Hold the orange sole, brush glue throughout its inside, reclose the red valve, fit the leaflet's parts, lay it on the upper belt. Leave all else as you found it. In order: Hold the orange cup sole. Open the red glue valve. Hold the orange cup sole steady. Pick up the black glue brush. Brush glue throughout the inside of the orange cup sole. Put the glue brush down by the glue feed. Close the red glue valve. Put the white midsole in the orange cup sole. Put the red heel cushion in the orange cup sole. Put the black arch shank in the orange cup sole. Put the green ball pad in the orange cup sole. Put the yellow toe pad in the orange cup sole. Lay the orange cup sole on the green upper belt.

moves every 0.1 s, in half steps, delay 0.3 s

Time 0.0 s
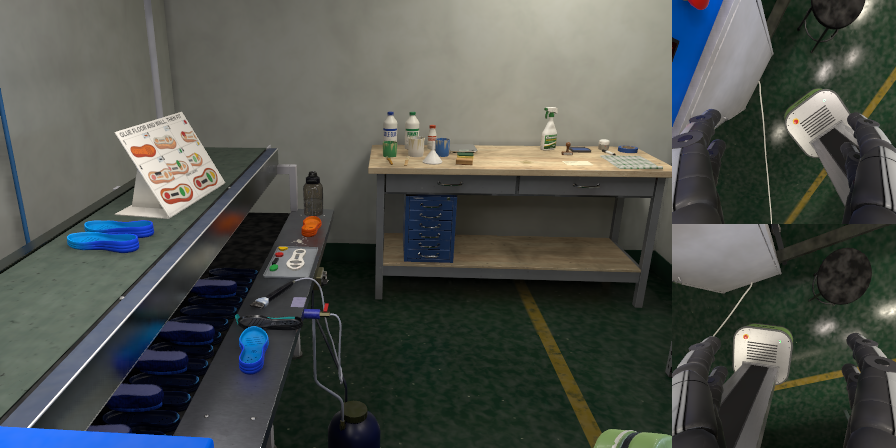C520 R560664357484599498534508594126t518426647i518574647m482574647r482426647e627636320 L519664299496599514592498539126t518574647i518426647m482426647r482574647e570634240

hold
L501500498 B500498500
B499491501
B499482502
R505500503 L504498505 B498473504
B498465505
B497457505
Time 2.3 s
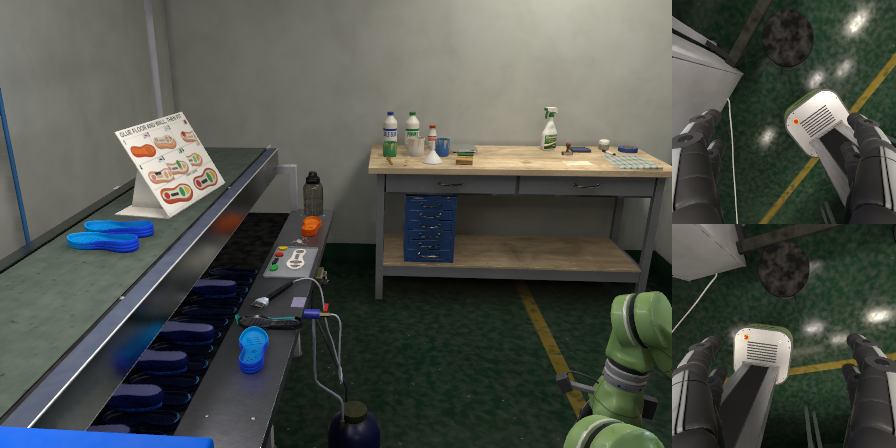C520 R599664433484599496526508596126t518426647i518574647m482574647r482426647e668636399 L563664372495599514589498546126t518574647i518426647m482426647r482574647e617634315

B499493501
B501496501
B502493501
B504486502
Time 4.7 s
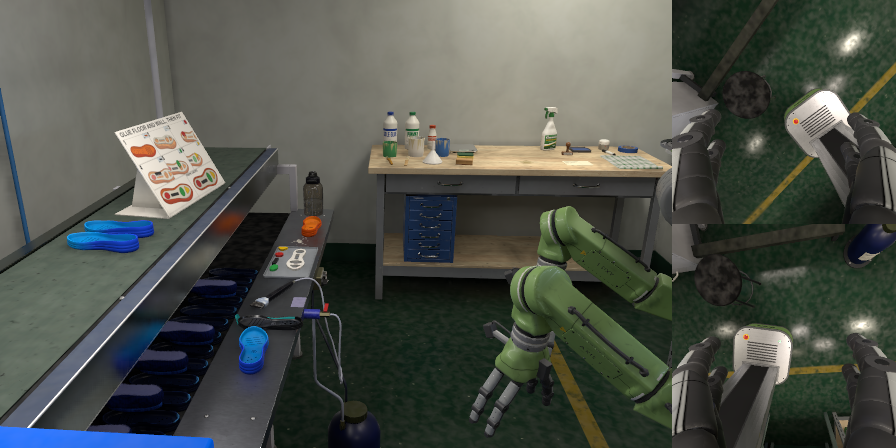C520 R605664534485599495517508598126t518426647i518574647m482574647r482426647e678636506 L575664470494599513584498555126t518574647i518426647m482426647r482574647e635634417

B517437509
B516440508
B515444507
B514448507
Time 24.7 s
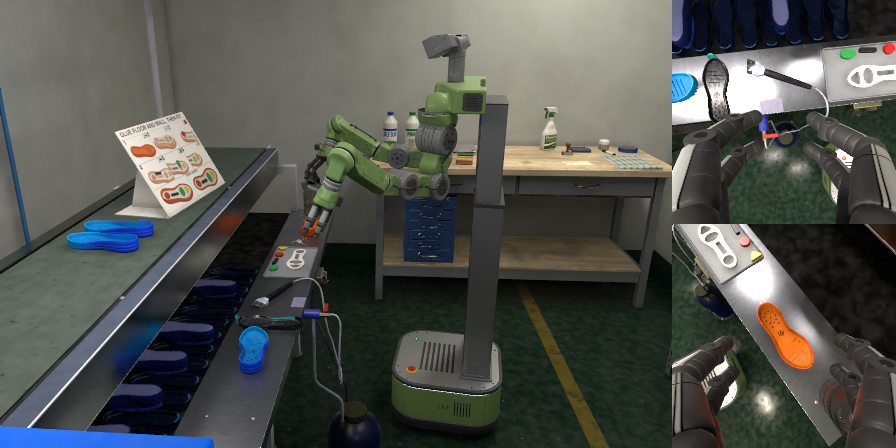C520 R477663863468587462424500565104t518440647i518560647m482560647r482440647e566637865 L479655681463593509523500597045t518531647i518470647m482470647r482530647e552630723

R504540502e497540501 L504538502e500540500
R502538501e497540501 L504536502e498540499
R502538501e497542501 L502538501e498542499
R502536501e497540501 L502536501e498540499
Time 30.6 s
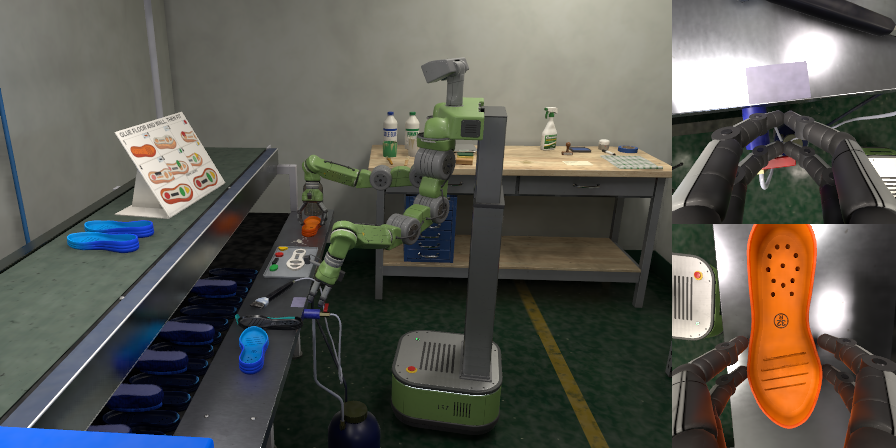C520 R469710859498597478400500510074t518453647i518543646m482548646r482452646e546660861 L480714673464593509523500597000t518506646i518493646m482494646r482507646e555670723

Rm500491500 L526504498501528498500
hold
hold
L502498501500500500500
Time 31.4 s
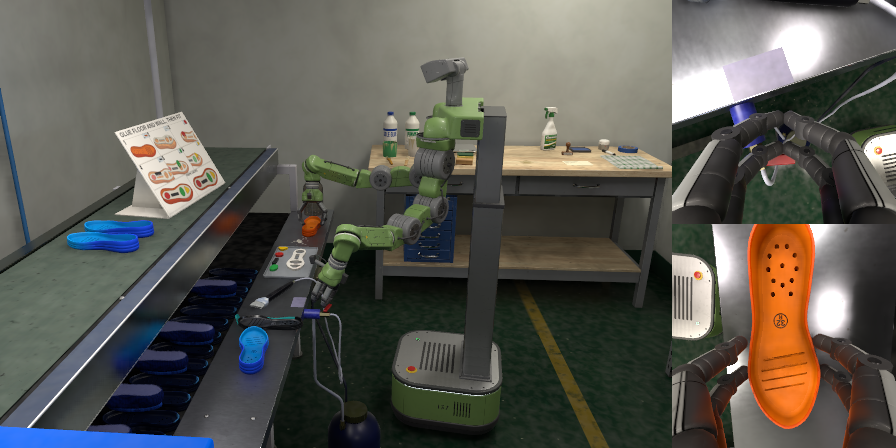C520 R469710859498597478400500510067t518455647i518538647m482545647r482454647e546660861 L483714674465592516543500590000t518506646i518493646m482493646r482506645e556670721

R505498498497510501500 L517502498498510499500
R508496493496522503500 L528504495499524497500
R512496491494534503500 L533504493497536496500
R514496487492542502500 L534504491499544497500
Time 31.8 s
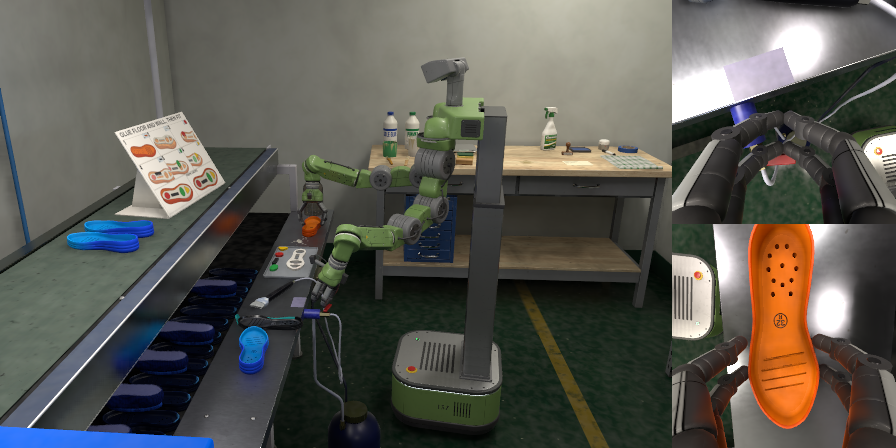C520 R469710859498597477401500510067t518455647i518537647m482545647r482454647e546660861 L483714674465592517543500590000t518506646i518493646m482493646r482506646e556670721

R515494485488544505500 L533504490499548497500
R514494487485540508500 L532504488499550497500
R514496492477532513500 L531504485499552497500
R513496498470524518500 L530502482499552497500m500504499r500497499
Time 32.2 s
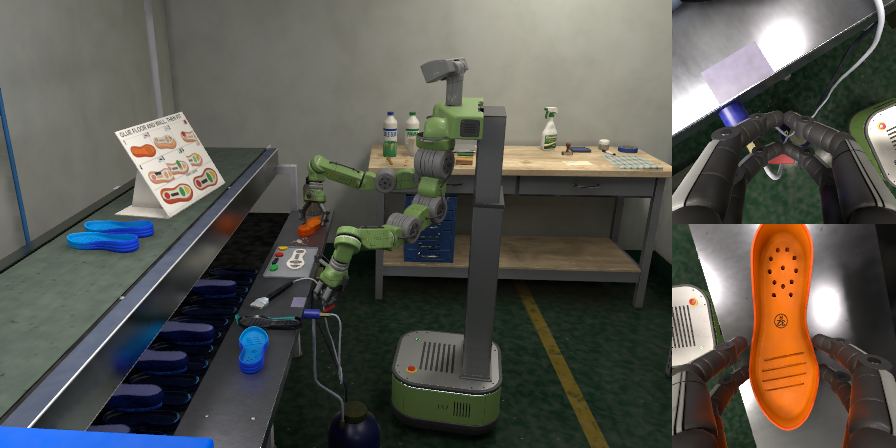C520 R471710857490596474407500536067t518455647i518537647m482544647r482455647e552663861 L487714674471592525565501576000t518506646i518493646m482493646r482506645e555668718

R512498502465514522500 L528502479499550497500
R509498505462506525500 L524504477499548497500t500498499
R509498505462502525500 L523504474499550497500
R509500505463502526500 L522504473499548497500
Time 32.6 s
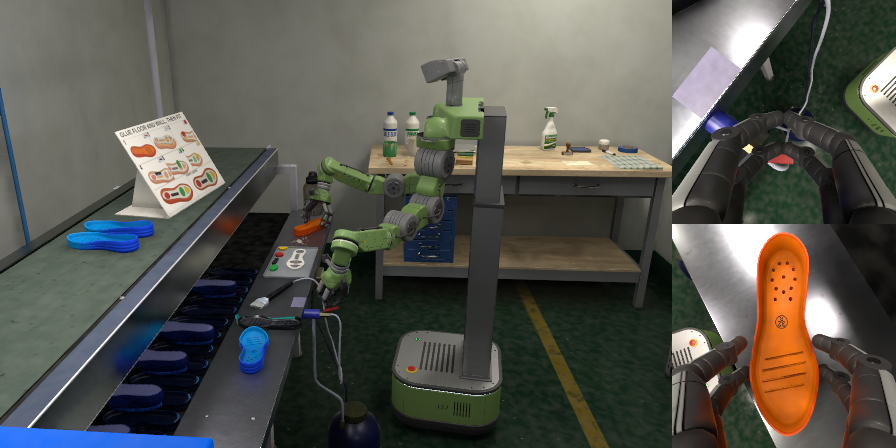C520 R472709855474589462416499555066t518455647i518537647m482544647r482455647e561669862 L491714673481592533588501547000t518506646i518493646m482493646r482506645e552664713

R508500502462502527500 L518504476499538497500i500503499
R508502502462502527500 L516500484496528498500e486482488
R508502502462502527500e526534512 L513486493496514498500e496478500
R507502504463502526500 L510470499
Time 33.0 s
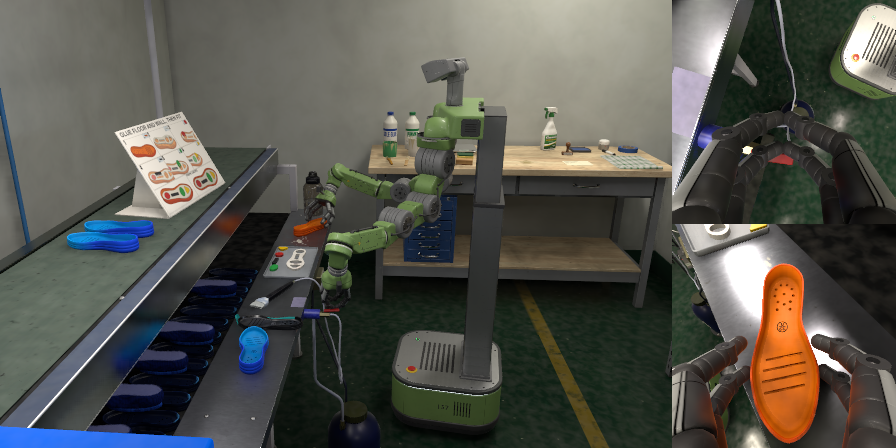C520 R474708856458569441418499557066t518455647i518536646m482544647r482456647e570676865 L494714671494592538599501514000t518506646i518493646m482493646r482506646e547659707

R505502503468502521500 L506452501
R505500503477500517500 L503446504m500505498r500497499
R504500505488500509500 L503464504
R503500504
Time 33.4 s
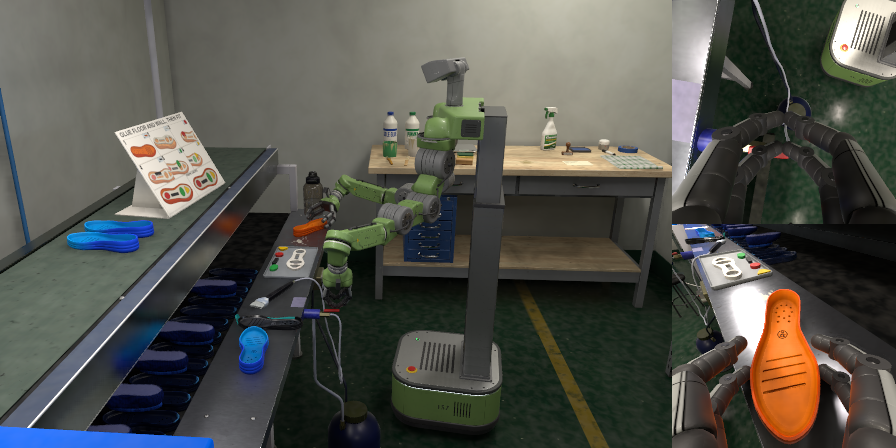C520 R474708856447543427419500559066t518455647i518536646m482544647r482456647e576683867 L496711670497593537600501506000t518506646i518493646m482493646r482506645e547655707

hold
hold
L502498501
hold
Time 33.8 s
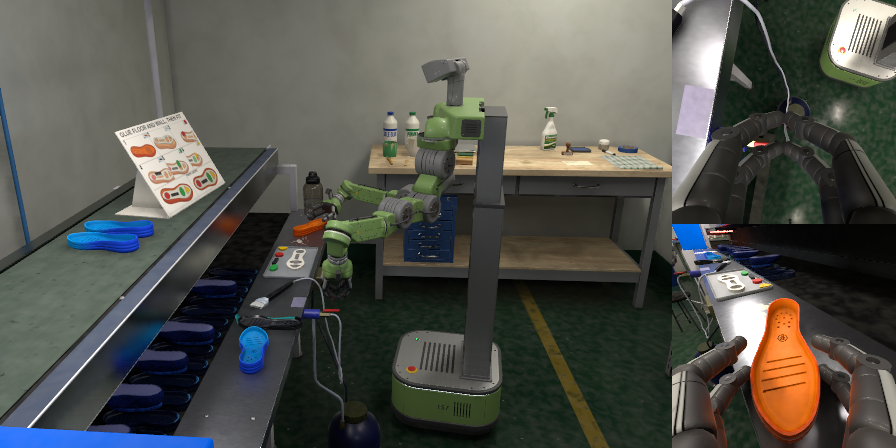C520 R475708857445535424419500559066t518455647i518536646m482544647r482456647e577684868 L496705670498593537600500506000t518506646i518493646m482493646r482506646e547650707

L501496503
L500496504i500504498
hold
hold
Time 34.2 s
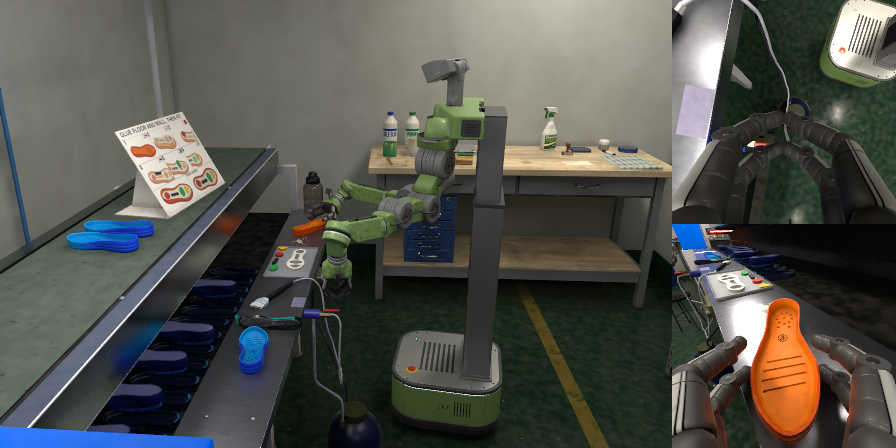C520 R475708857445535424419500559066t518455647i518536646m482544647r482456647e577684868 L496705670498593537600500506000t518506646i518493646m482493646r482506646e546650707

hold
L482492513495508502500t500500499i500501499m500502498r500500499
L458486527489518503500t500510501i500491501m500491500r500510501
L436482543485526503500t500520500i500479501m500480500r500521501
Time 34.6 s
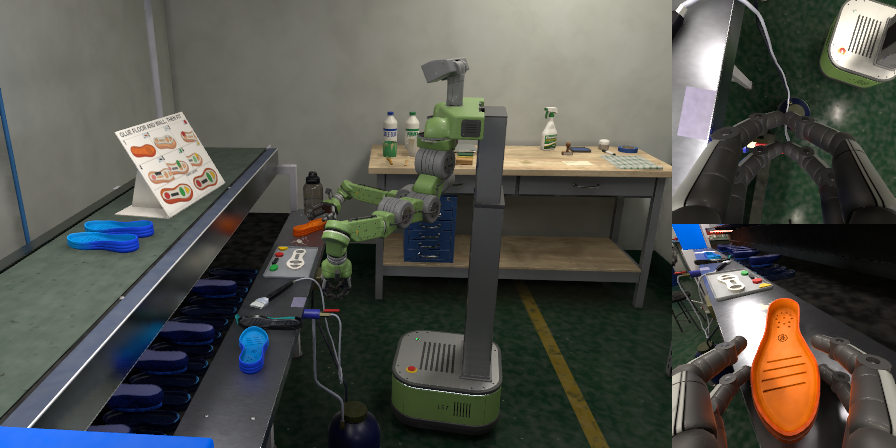C520 R474708857445535424419500559066t518455647i518536646m482544647r482456647e577684868 L496705671498593537600500506000t518506646i518493646m482493646r482506646e546650707

L425480550482528504500t500523501i500477501m500477501r500523501
L421478553479530505500
L421476553480530507500t500507500i500492500m500492500r500508500e455496537
L421476553480530507500t500501500i500498500m500498500e455488537
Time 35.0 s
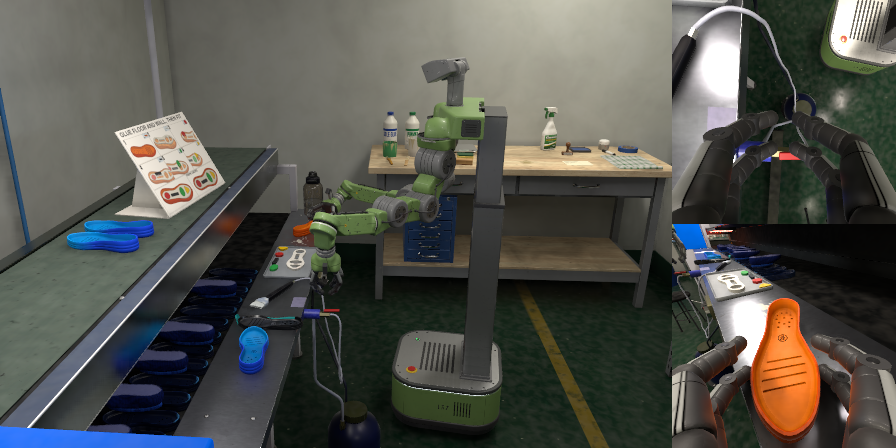C520 R475708857445535424419500559066t518455647i518536646m482544647r482456647e577684868 L486703677501596530600502492022t518520646i518481647m482482646r482518646e542650711

L422476551478530506500
L422478551479530505500
L425478550481530506500
L435482544483526507500t500499500i500501500m500501500r500499500
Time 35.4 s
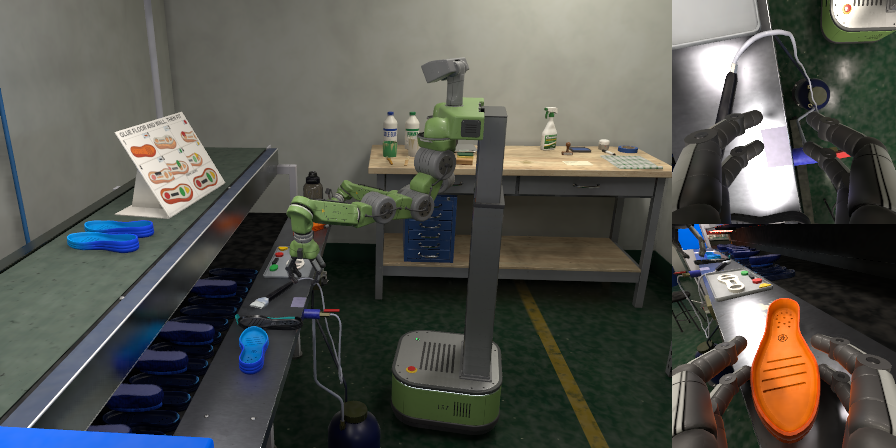C520 R474708857445535424419500559066t518455647i518536646m482544647r482456647e577684868 L469698687502599515595502470044t518530647i518470647m482470647r482530647e533649718

L452486533486518504500
L476490519494510503500
hold
L504498500499500502500
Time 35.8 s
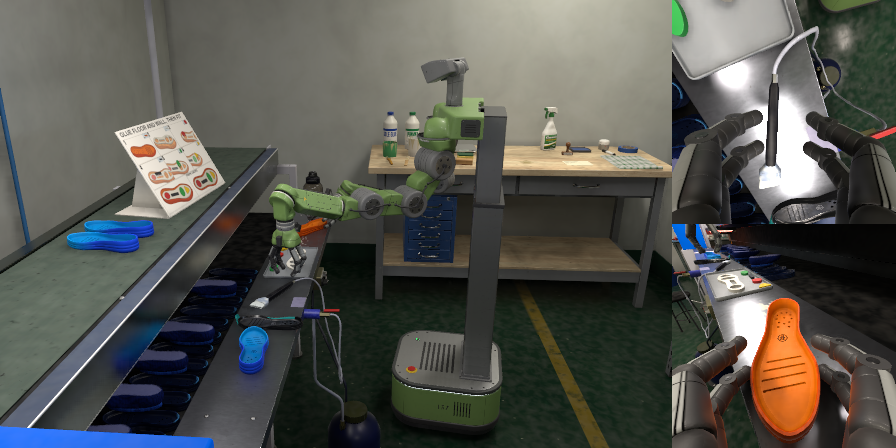C520 R474708857445535424419500559066t518455647i518536646m482544647r482456647e577684868 L454695696501600502588500452043t518530647i518470647m482470647r482530647e523647725

hold
L502498501
hold
Rt500495500i500503500m500503500r500497500
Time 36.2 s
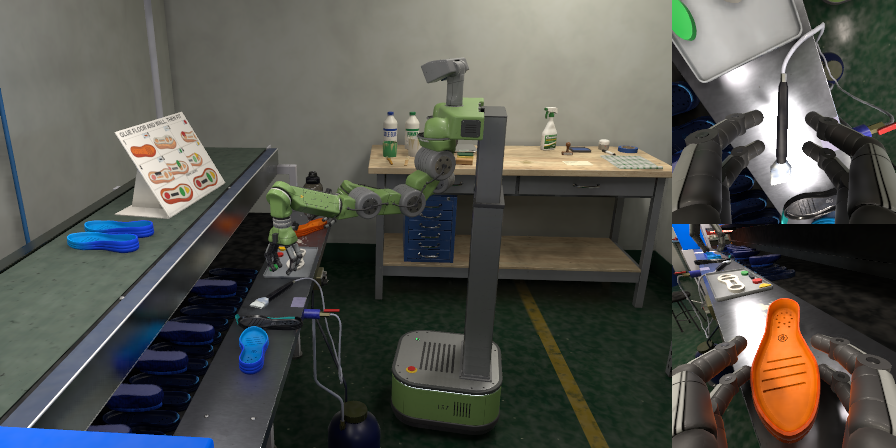C520 R475708857445535424419500559066t518455647i518536646m482544647r482456647e578684868 L452694697500600500586500450042t518529647i518471647m482471647r482529647e521647727

hold
Ri500503500m500503500r500497500
Rt500495499i500503500m500504500r500497500
Ri500503500r500496500
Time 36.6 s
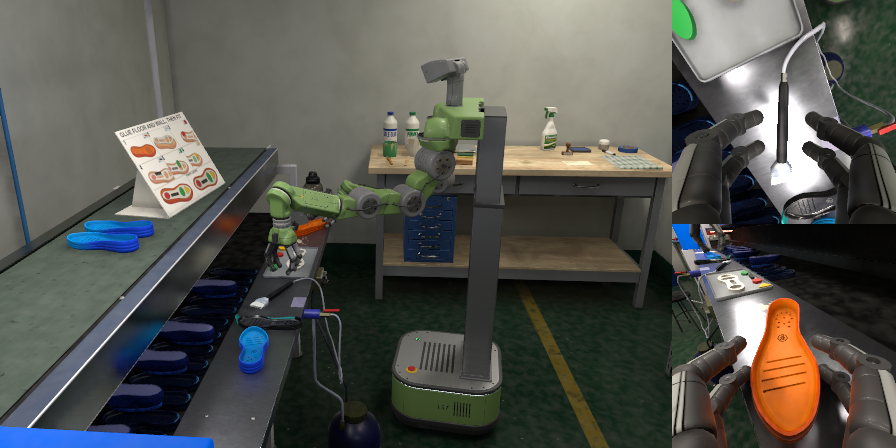C520 R474708857445535424419500559069t518452647i518537646m482545647r482455647e578684868 L452694697500600500586500450042t518529647i518471647m482471647r482529647e521647727

Rt500497500i500503500m500504500
Ri500503500m500503500r500497500
Rt500499500i500503500m500503500r500497500
Rt500499500i500503500
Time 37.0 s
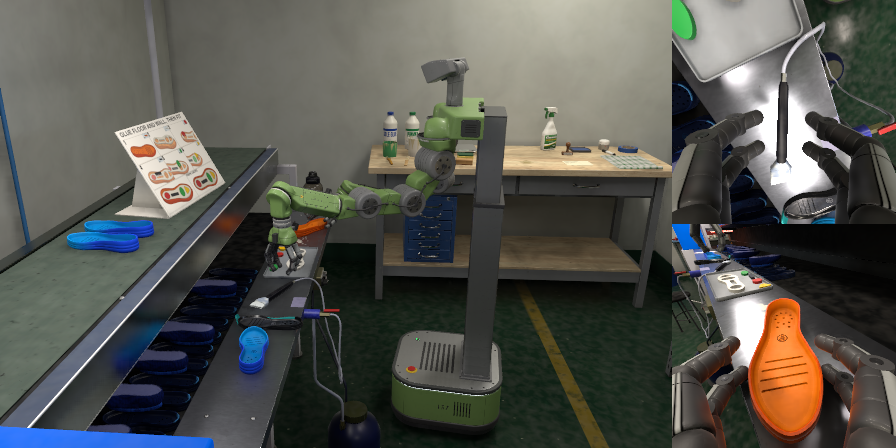C520 R474708857445535424419500559078t518446646i518541646m482549647r482451647e578684868 L452694697500600500586500450042t518529647i518471647m482471647r482529647e521647727

Rt500498500i500503500r500498500
Rt500499500i500503500
Rt500499500i500503500
Rt500499500i500503500
Ri500503500m500496500r500504500
Ri500504500
hold
Rt500499500i500504500m500496500r500504500
Ri500504500
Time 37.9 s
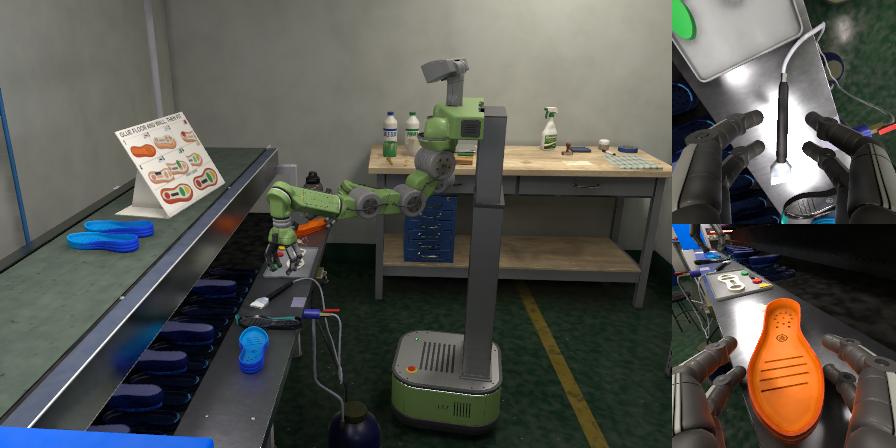C520 R474708857445535424419500559088t518444646i518547647m482551647r482450647e578684868 L452694697500600500586500450042t518529647i518471647m482471647r482529647e521647727

hold
Ri500504499r500503500
hold
Ri500503500
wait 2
L504516502
L504536502
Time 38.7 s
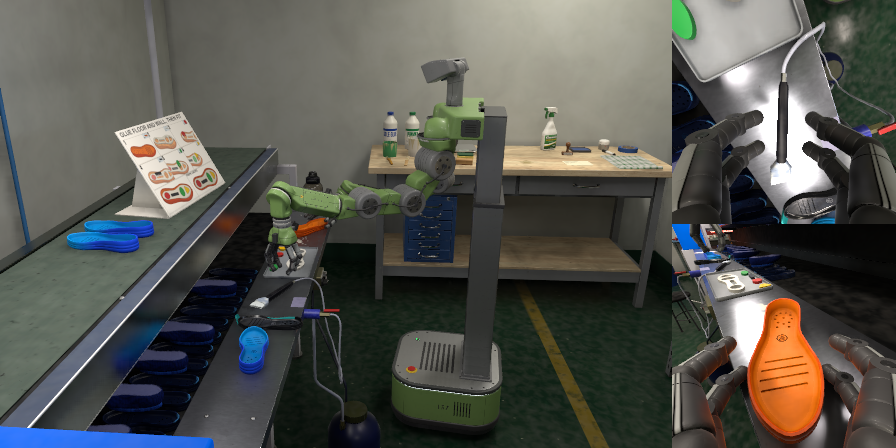C520 R474708857445535424419500559097t518443646i518556646m482549647r482452647e578684868 L452694697500600500586500450042t518529647i518471647m482471647r482529647e521647727

L503550504
L501554503
L501548503
L502540501
L504530502
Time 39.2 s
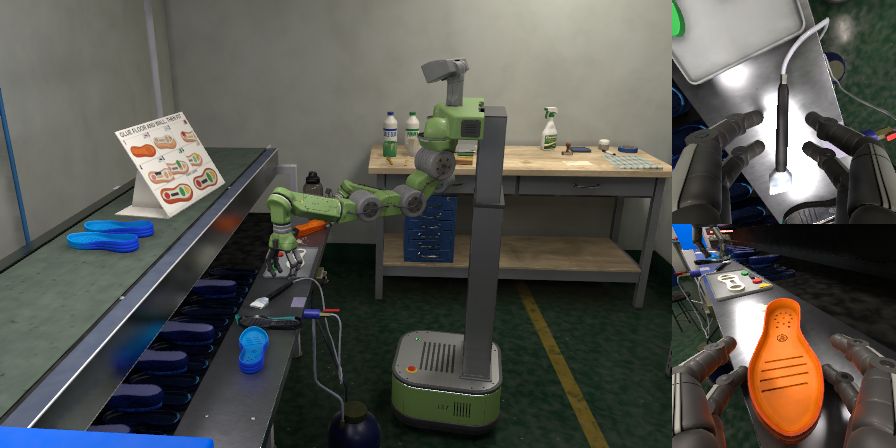C520 R475708857445535424419500559097t518443646i518556646m482548647r482452647e578684868 L452701697500600500587500450042t518529647i518471647m482471647r482529647e522651727

L504524502
hold
L502502501
hold
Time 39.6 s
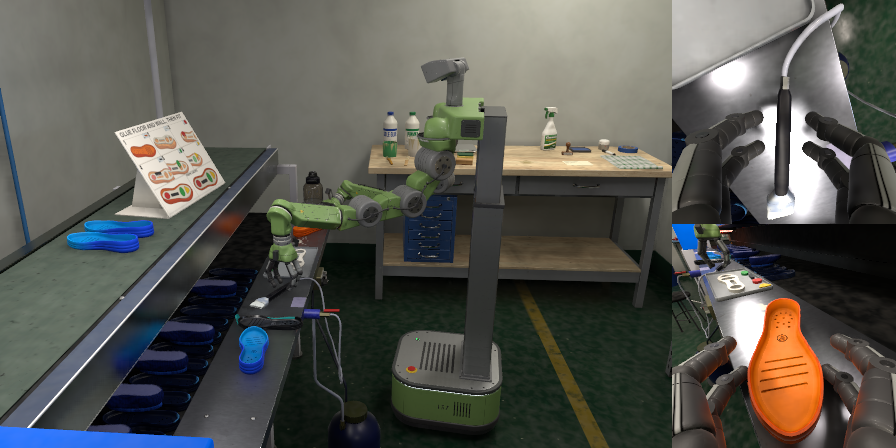C520 R474708857445535424419500559097t518443646i518556646m482548647r482452647e578684868 L452710697500600500586500450042t518529647i518471647m482471647r482529647e522655728

hold
Lt500495500i500506500m500505500r500495500
hold
Lt500495500i500506500m500505500r500495500
Lt500495500i500506500m500505500r500495500
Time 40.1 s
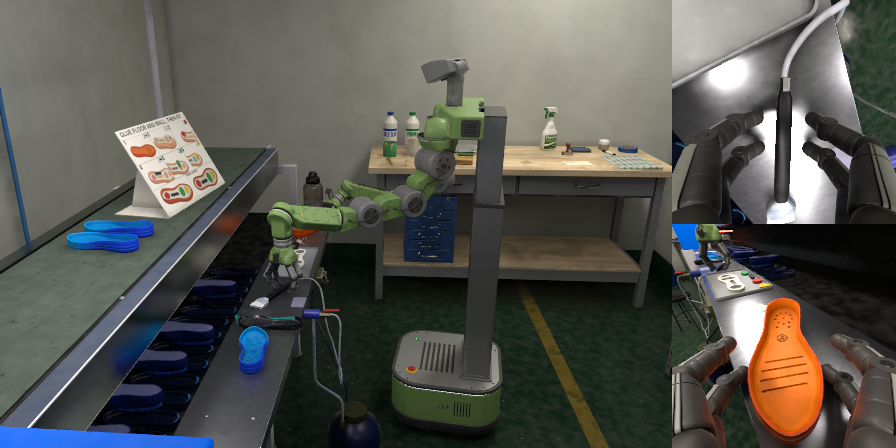C520 R474708857445535424419500559097t518443646i518556646m482548647r482453647e578684868 L452712697500600500586500450042t518529647i518471647m482471647r482529647e522656728

L504498502t500495500i500506500m500505500r500495500
Lt500495500i500506500m500505500r500495500
Lt500495500i500506500m500505500r500495500
Lt500495500i500506500m500505500r500495500
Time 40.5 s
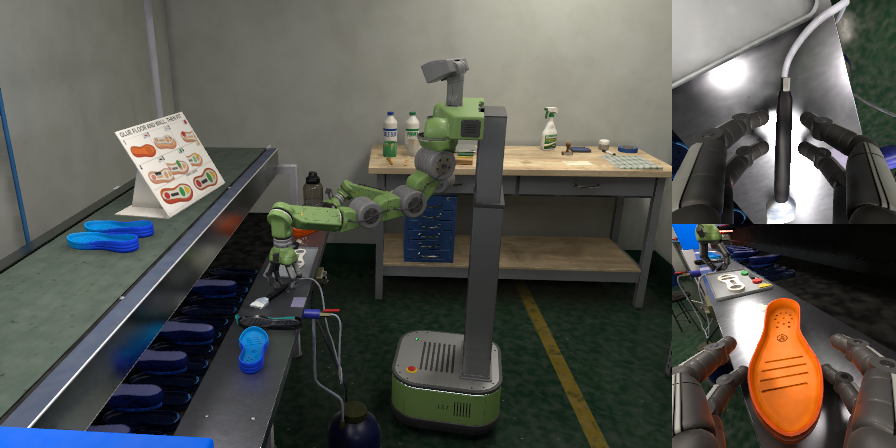C520 R474708857445535424419500559097t518443646i518556646m482548647r482453647e578684868 L452712697500600500586500450030t518523647i518477647m482476647r482523647e522656728

Lt500495500i500506500m500505500r500495500
Lt500495500i500506500m500505500r500495500
Lt500500499i500501499m500502500r500498500
Lt500491496i500514494m500513495r500487495
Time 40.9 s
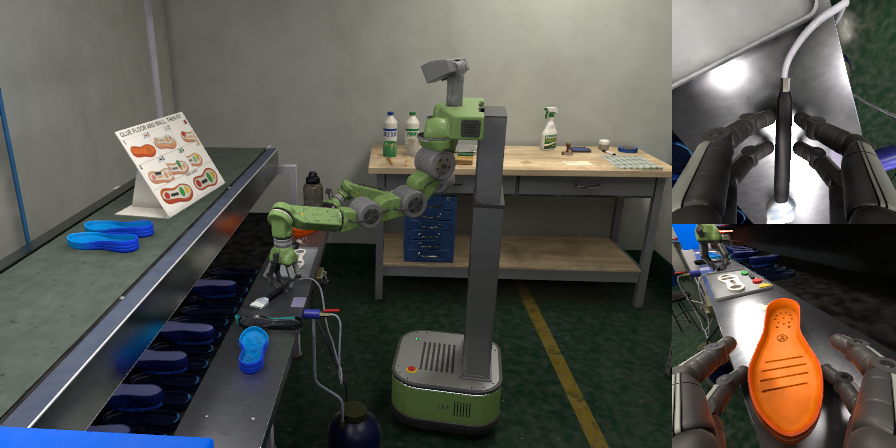C520 R474708857445535424419500559097t518443646i518556646m482548647r482453647e578684868 L452712697500600500586500450016t518517647i518484647m482482647r482518647e523656728

Lt500482491i500527485m500526487r500475487
Lt500475487i500535479m500534480r500466480
hold
hold
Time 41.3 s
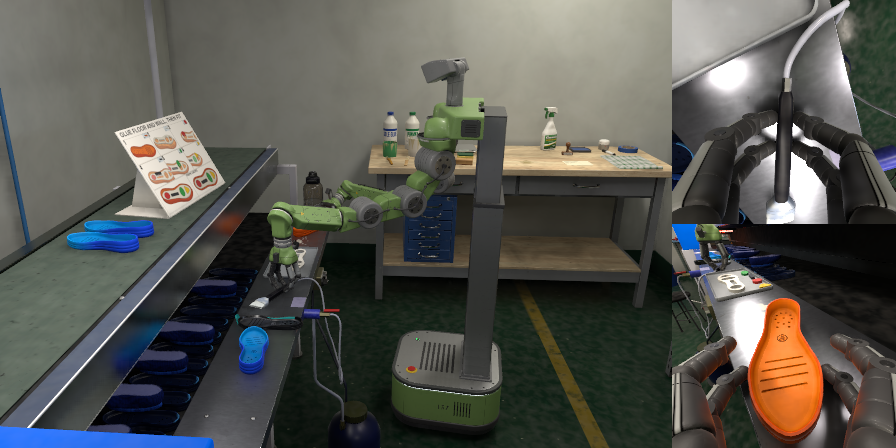C520 R475708857445535424419500559097t518443646i518556646m482548647r482453647e577684868 L452712697500600500586500450012t518515646i518486647m482485647r482515647e523656728

L502470501t500477488m500532482
L504444505500498500500
L518430521502488501500
L533436543504472500500
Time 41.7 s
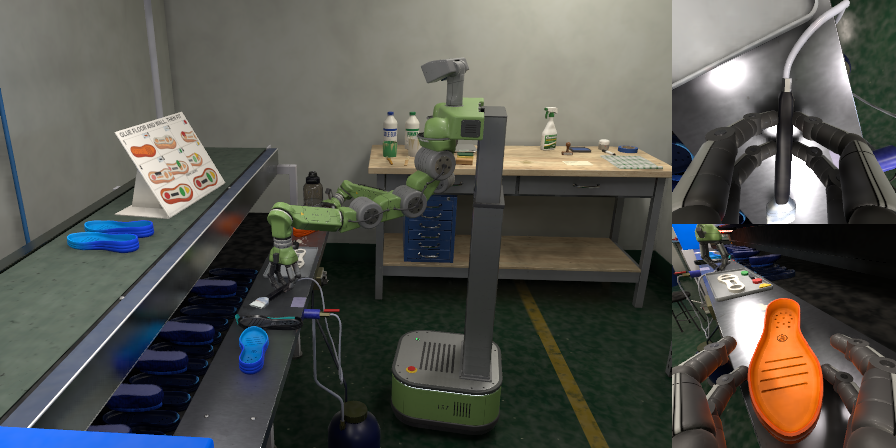C520 R474708857445535424419500559097t518443646i518556646m482548647r482453647e578684868 L452712697500600500586500450009t518513646i518488646m482486646r482514646e523656728

Re497502501 L546454562507458499500e537496529
Re497504501 L553472574512450500500e548502533
L557484579513448498500
L558484582513446498500
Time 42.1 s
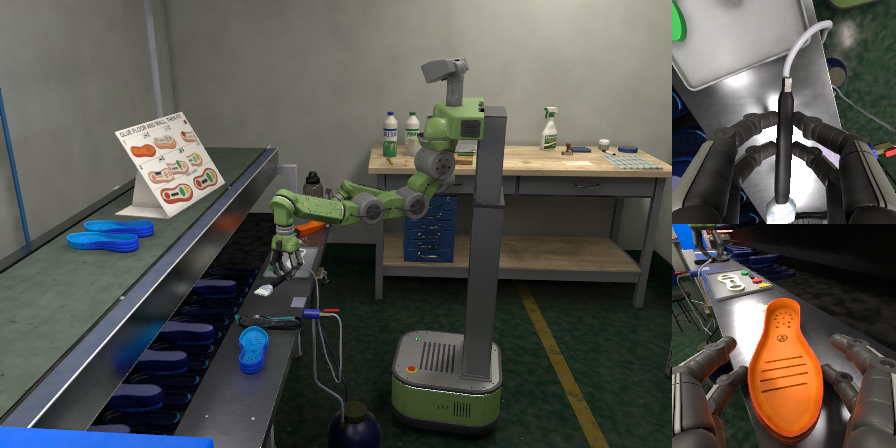C520 R474708857445535424419500559097t518443646i518556646m482548647r482453647e578684868 L455700701499600501591501458009t518513646i518488646m482486646r482514646e525652730

L560486583513446498500
L558484582514446499500e562502533
L554484584515446497500e557512533
Re499496502 L547484585514446499500e555520532
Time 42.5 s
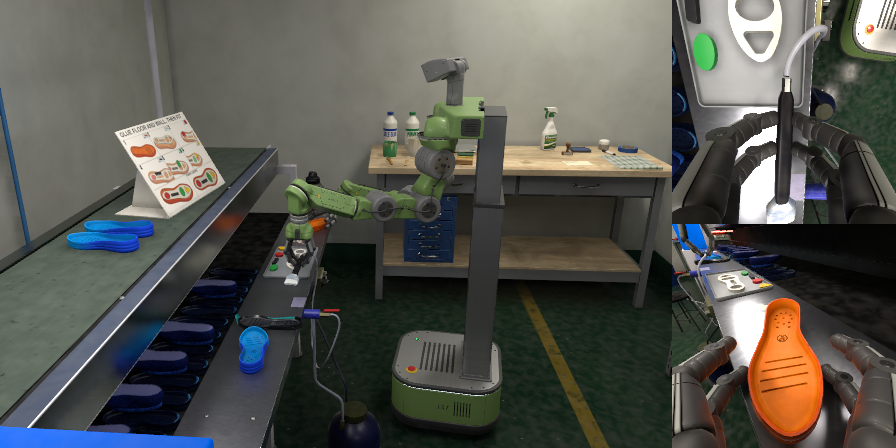C520 R474708857445535424419500559097t518443646i518556646m482548647r482453647e577685868 L466695717497600508600503493009t518513646i518488646m482487646r482514646e538653738

L534480593517448502500e549522531
Re499492502 L518476601519448506500e538528530
Re497492501 L499474606520452509500e521538528
L483472607520458513500
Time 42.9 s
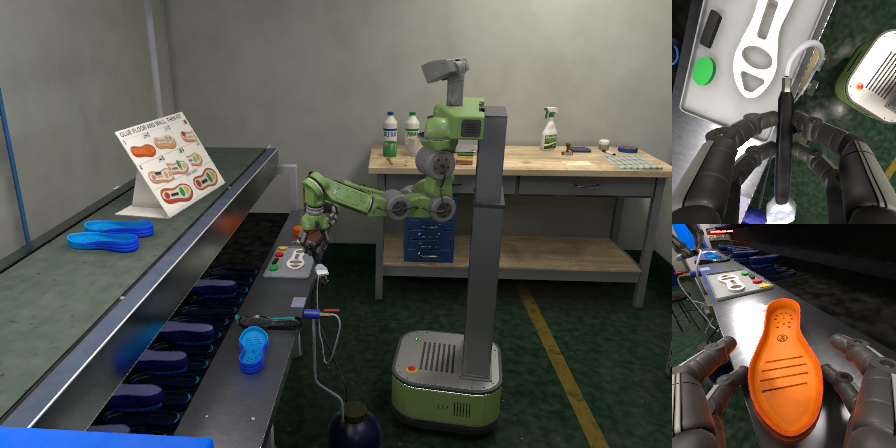C520 R475708857445535424419500559097t518443646i518556646m482548647r482453647e577685868 L476692734492599514595503532009t518513646i518488646m482487646r482514646e551655745

L474474607522460514500
L472472606521462516500
L474470607522466519500
L476468607523470520500
